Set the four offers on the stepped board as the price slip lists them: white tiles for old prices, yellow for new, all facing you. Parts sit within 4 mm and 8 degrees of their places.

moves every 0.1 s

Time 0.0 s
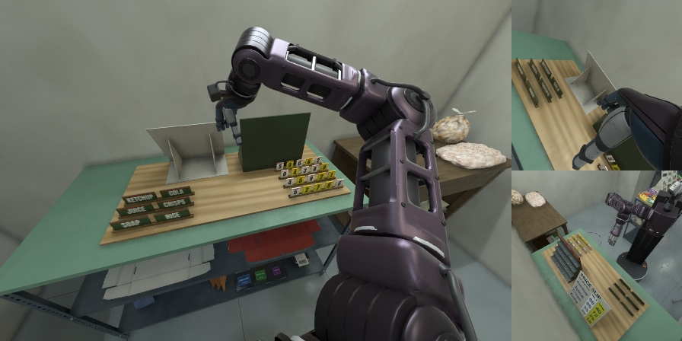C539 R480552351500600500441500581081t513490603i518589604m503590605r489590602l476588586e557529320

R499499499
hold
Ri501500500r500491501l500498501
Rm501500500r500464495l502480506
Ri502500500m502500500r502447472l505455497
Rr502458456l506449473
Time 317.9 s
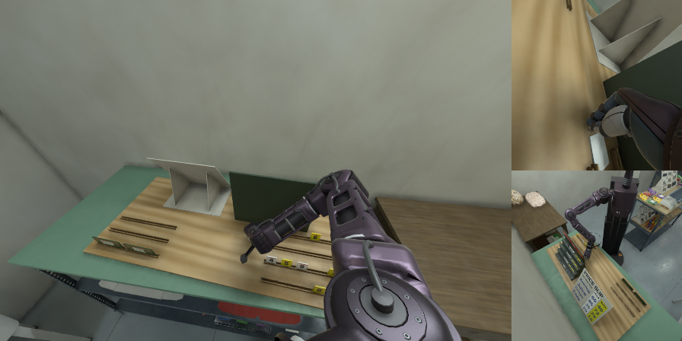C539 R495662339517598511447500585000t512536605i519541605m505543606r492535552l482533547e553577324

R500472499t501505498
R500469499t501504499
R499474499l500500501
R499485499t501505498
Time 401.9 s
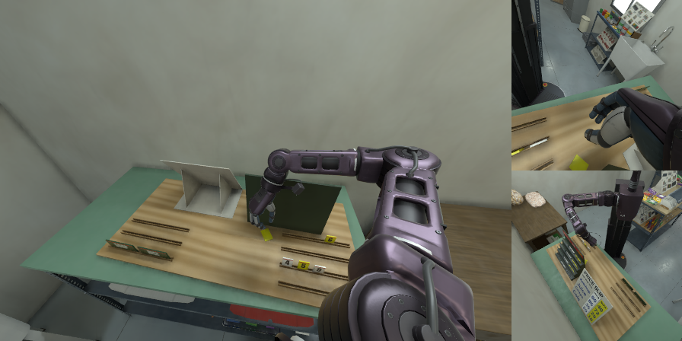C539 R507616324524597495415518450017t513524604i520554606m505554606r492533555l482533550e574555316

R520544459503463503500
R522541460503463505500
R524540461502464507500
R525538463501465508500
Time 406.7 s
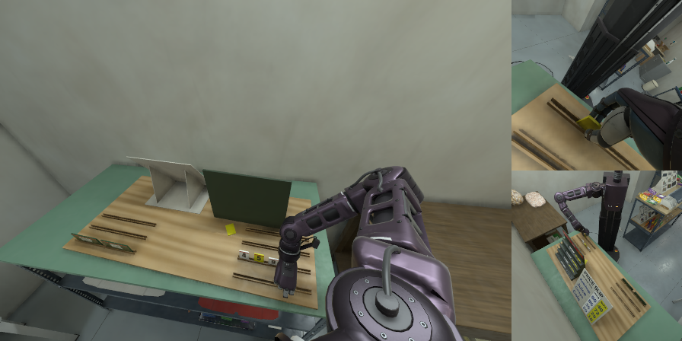C539 R524658299502599510481511402017t513524604i520554606m505554606r492533555l482533550e573568315

hold
R499500499t500505500i500494500m500495500
hold
Ri500493499m500494499
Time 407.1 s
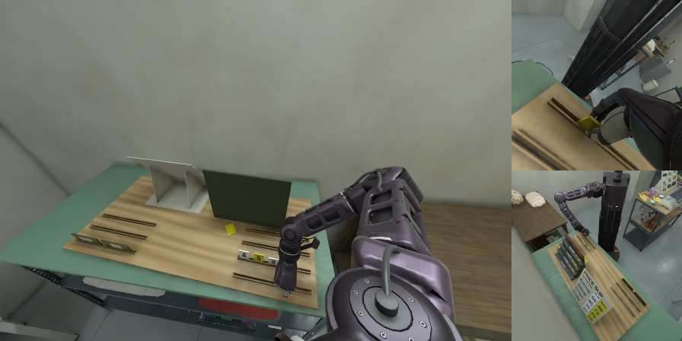C539 R524659299502599510481511402009t513528604i520549606m505550606r492533555l482533550e573568316

Rt500504500i500493499m500494499
Rt500504500i500494500m500495500
Rt500504500i500495500m500496500
R499499500t500501500i500499500m501500500
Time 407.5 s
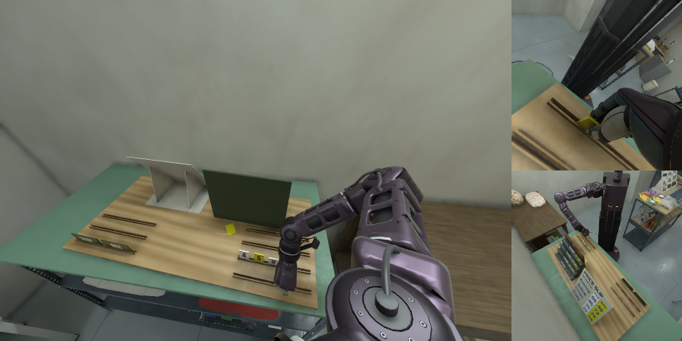C539 R524658299502599510481511402002t513530605i520544606m505545605r492533555l482533550e573568316

R499494500t501506498i499497499m500499499r500501499
R499488500t501511496i498496498m500497498r500500498l501500498
R499479499t501510496r500500497
R499472499t501510497i498493497m500495498
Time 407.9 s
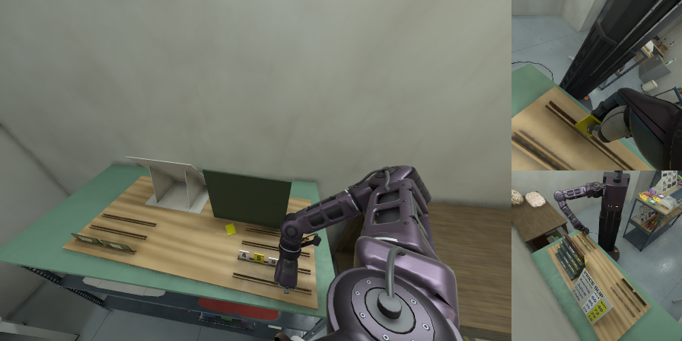C539 R523653299502599511481511402000t513532604i520545606m506545605r492534553l483533548e575566314

R499468499r500500498l501500498
R499469499r500500498
R500475499r500500498l500500498
R500481500
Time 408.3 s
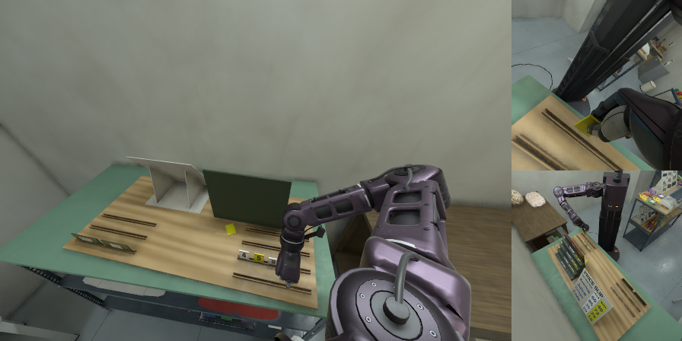C539 R524642299502599510481511402000t513532604i520544606m506545605r492533551l483533546e580563311

R499490500i499494498r500500498l500500498
hold
hold
Rr500501499l500501499
hold
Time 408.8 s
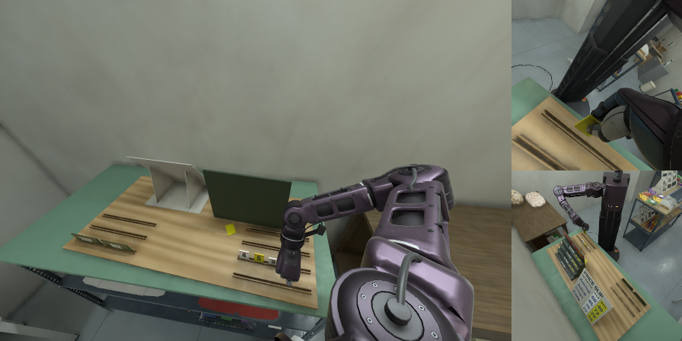C539 R523640299502599510481511402000t513532604i520544606m506545605r492534549l482533544e581562310

B502502500
Rr499501499l500501499 B509509500
B519519500
B528528500
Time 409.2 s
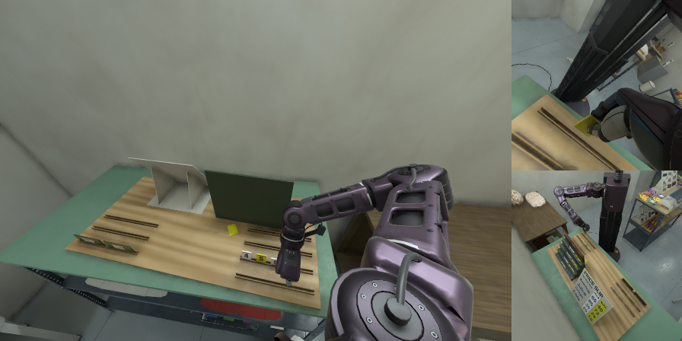C539 R522640299501599510481511402000t513532604i520544606m506545605r492535548l482534543e576562311

B535535500
B541541500
Rm499495497r500501499l500501500 B544543500
B544543500
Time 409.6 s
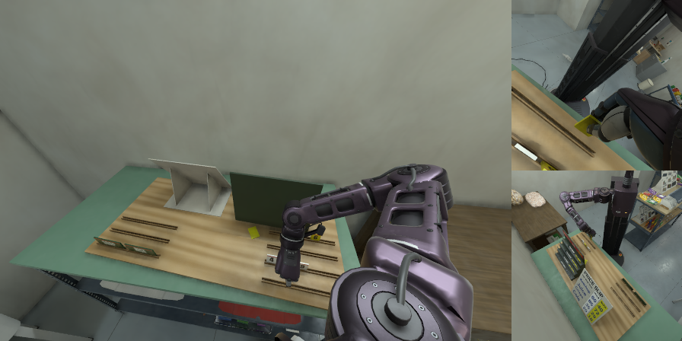C539 R523640299502599510481511402000t513532604i520544606m506545605r491535547l482535543e580562310

B541541499
B536536499
B529529500
B520520501
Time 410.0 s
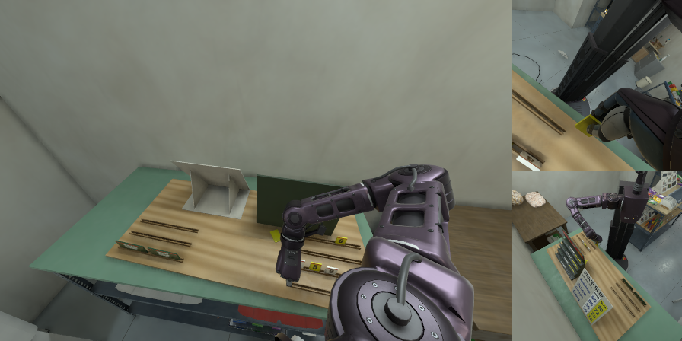C539 R524640299502599510481511402000t513532604i520544606m506545605r491536547l482535543e582562309

B510511500
R503499498
hold
hold
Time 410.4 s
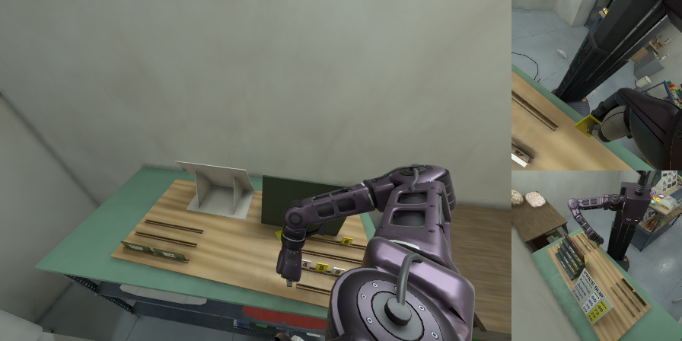C539 R524640299502599510481511402000t513532604i520544606m506545605r491536547l482535543e581562310

hold
hold
hold
hold
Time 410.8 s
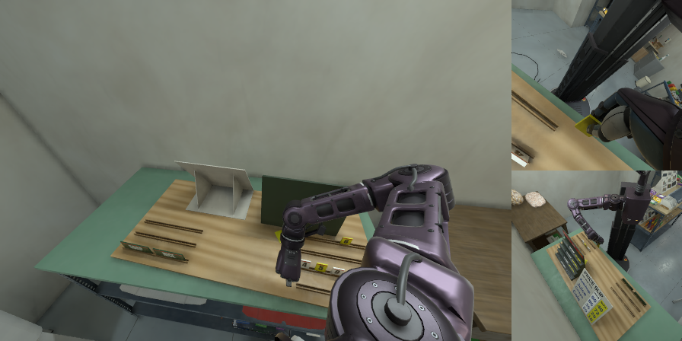C539 R524640299502599510481511402000t513532604i520544606m506545605r491536547l482535543e581562310

hold
R495493502500503498500
R488487507499508496500
R479483513497515493500
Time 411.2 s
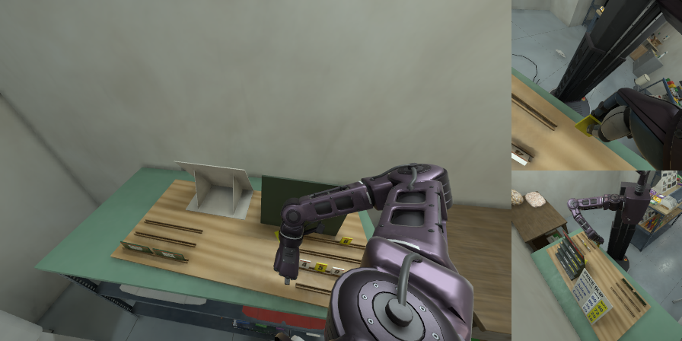C539 R522638300505599510477511403000t513532604i520544606m506545605r491536547l482535543e580562311

R472482520496521491500
R466482526494527489500
R463482531492531488500
R463481533491533488500
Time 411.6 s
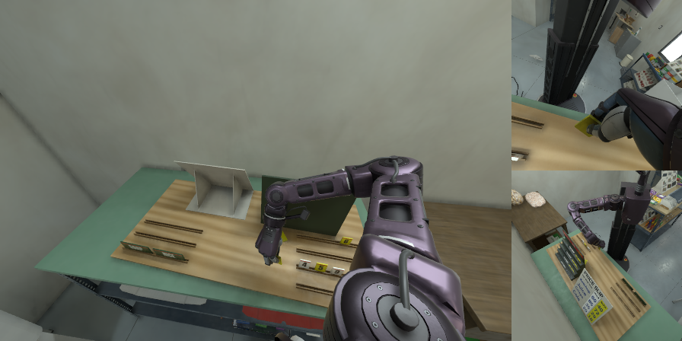C539 R511631309520598497447509416000t513532604i520544606m506545605r491536547l482535543e571562318

R466480534491533489500
R469479534490533491500e480495512
R472477535490534493500e483492510
R476475536490534494500
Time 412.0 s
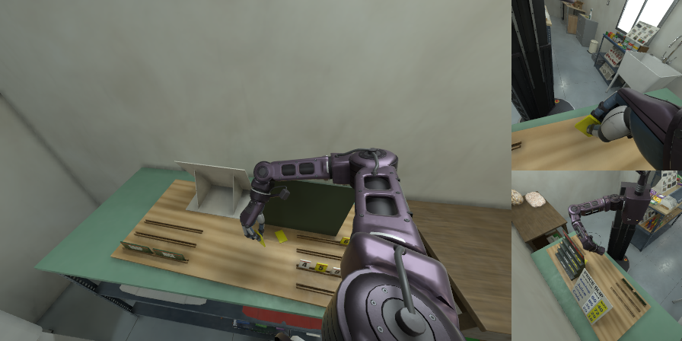C539 R498622322526593473416508446000t513532604i520544606m506545605r491536547l482535543e562560323

R480473537491534495500
R486471538491535496500
R490470540491535497500
R495470542492535497500
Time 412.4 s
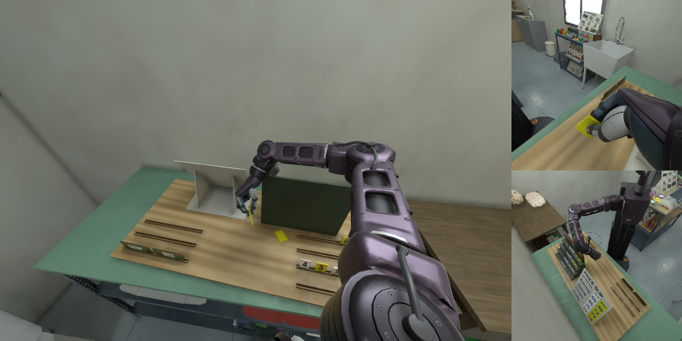C539 R492610337514586451401509489000t513532605i520544606m506544605r491536547l482535543e560557324

R499471544492535497500
R505472546493535497500
R510475549493535498500e502490498
R515479552493535498500
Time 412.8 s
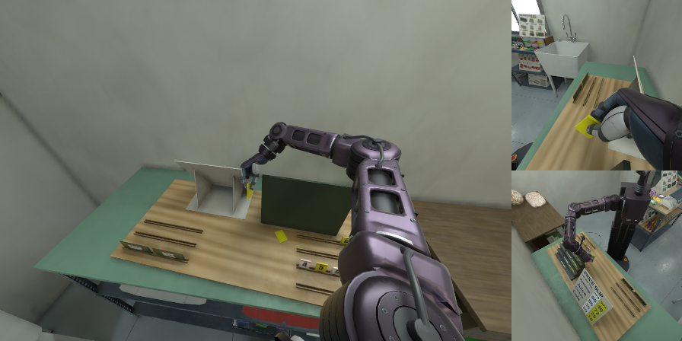C539 R492600355491580441407514534000t513532605i520544606m506544605r491536547l482535543e561555324

R520484555492535497500t502510497m499496499
R525490557492535496500
R528496558493535496500
R531504557494535494500
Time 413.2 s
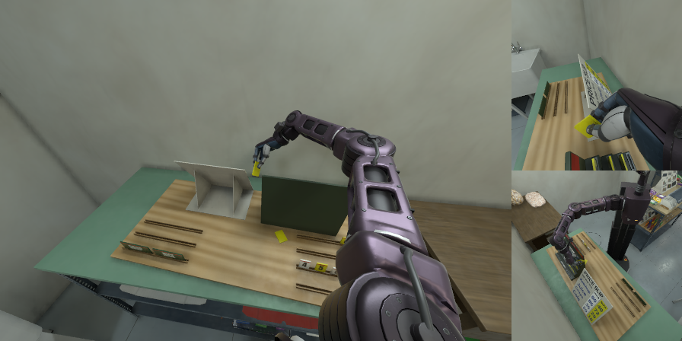C539 R501595378465574442433524571000t513532605i520544606m505544605r491536547l482535543e557554325

R532513554496535492500
R532526546498534488500
R528538537500532483500
R521551522502527477500e493505503
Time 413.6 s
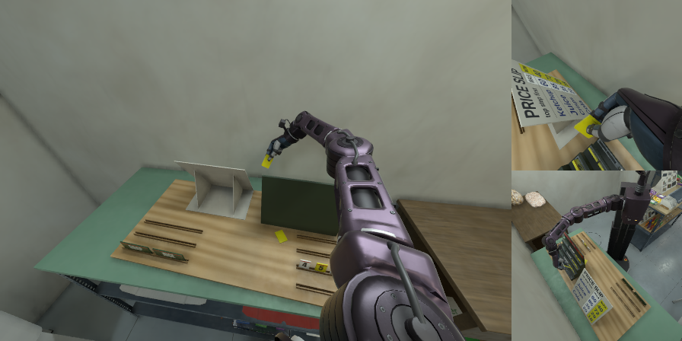C539 R513604397453578458476534591000t513532605i520544606m505544605r491536547l482535543e549556328

R513560508503521472500e496501501
R507565495503516470500e494504501
R502565488502512471500e488513502
R499559485500508475500e480519505
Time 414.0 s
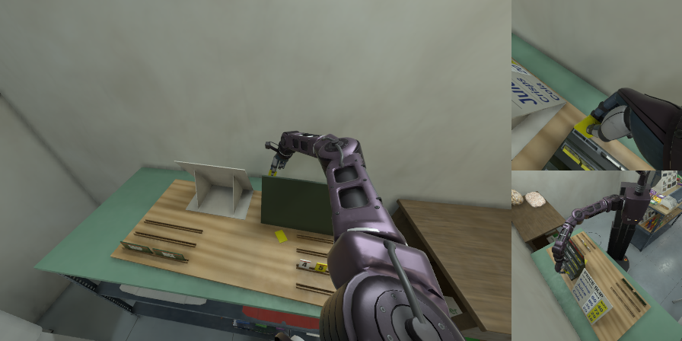C539 R517625399472591469508535593000t513532605i520544606m505544605r491536547l482535543e546558329

R496552486500505479500e476522504
R497539489500503486500e480520503
R498527492500502492500
R500514495
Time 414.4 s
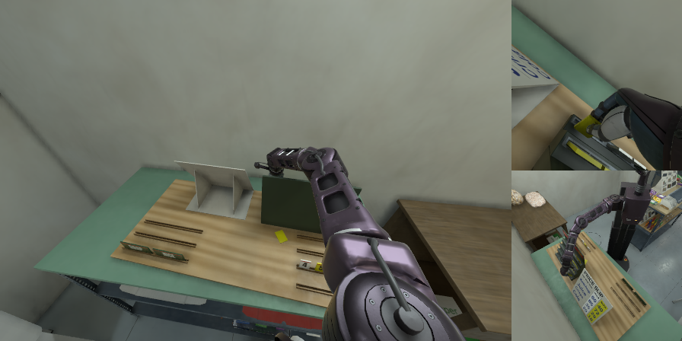C539 R517645395492595470523531592000t513532605i520544606m505544605r491536547l482535543e539566330

R500505497500500498500
hold
hold
hold
